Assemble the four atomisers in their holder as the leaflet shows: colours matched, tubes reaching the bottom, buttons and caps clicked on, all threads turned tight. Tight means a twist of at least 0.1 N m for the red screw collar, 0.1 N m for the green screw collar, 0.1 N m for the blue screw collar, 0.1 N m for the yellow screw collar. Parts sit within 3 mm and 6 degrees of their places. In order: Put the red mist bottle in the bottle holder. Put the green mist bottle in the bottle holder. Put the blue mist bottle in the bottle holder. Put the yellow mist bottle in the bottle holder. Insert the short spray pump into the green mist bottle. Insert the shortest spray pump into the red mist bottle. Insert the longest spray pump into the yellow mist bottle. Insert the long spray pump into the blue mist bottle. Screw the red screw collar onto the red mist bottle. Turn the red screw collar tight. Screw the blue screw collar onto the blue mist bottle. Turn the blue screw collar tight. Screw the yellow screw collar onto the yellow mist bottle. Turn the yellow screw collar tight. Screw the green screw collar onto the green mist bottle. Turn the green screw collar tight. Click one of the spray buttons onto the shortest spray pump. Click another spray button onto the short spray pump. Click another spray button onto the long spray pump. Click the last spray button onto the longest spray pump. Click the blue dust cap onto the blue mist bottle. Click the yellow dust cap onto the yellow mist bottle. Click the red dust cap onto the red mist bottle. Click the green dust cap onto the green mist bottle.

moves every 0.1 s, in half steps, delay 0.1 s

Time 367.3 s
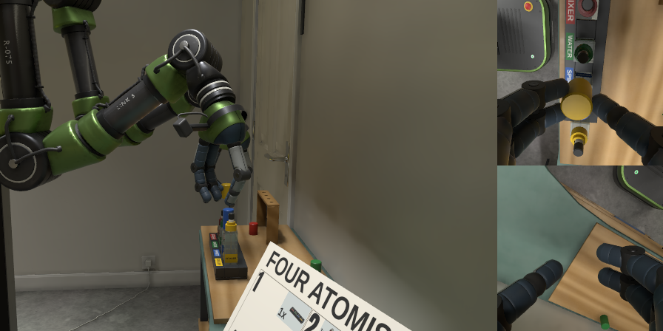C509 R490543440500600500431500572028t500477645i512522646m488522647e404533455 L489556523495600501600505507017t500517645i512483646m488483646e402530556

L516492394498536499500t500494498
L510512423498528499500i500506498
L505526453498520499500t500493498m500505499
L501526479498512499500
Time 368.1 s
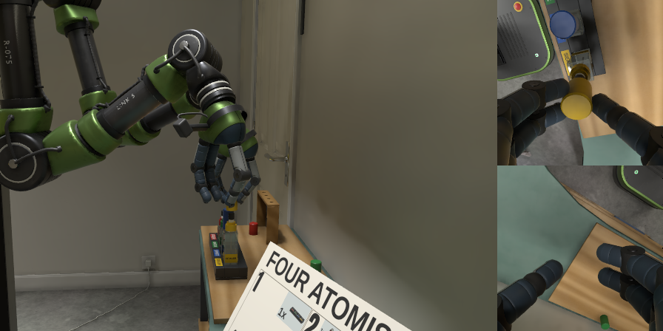C509 R490543440500600500431500572028t500477645i512522646m488522647e404533455 L493558501495600502598505480017t500517645i512483646m488483646e409528548

hold
hold
Lt500495498i500505498m500504498
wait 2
L497502503
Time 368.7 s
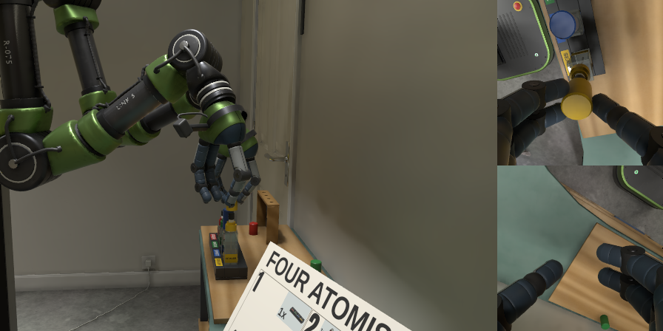C509 R490543440500600500431500572028t500477645i512522646m488522647e404533455 L493558501495600502598505480017t500517645i512483646m488483646e409528548

L494506504t500493498m500505499
L494510504498500499500
L497512503
L497516501
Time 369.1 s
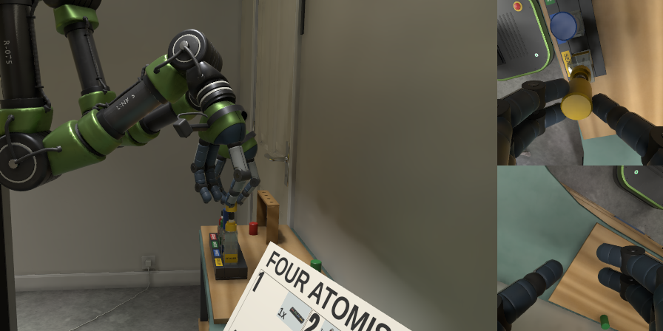C509 R490543440500600500431500572028t500477645i512522646m488522647e404533455 L493559501495600501598505480017t500517645i512483646m488483646e409528548

L497520501
L497522501
L497522501
L497518501
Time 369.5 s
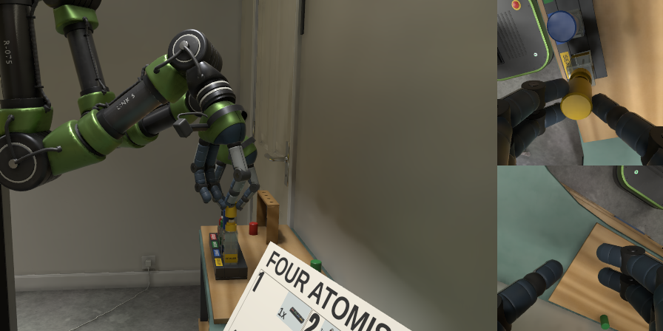C509 R490543440500600500431500572028t500477645i512522646m488522647e404533455 L493562501495600501598505480017t500517645i512483646m488483646e408528549

L497514501
L497508501
L497504501
hold
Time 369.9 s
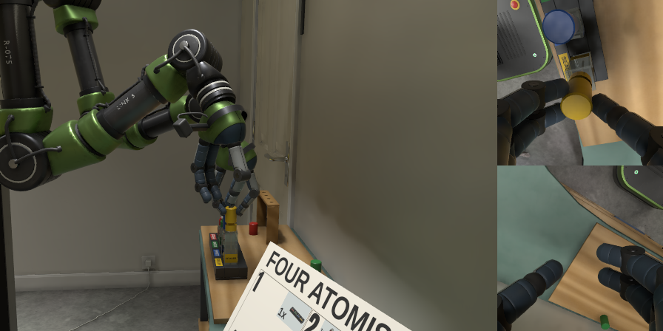C509 R490543440500600500431500572028t500477645i512522646m488522647e404533455 L493565501495600501598505480017t500517645i512483646m488483646e407528549

hold
hold
Li500506499m500506498
hold
L497502501i500507498
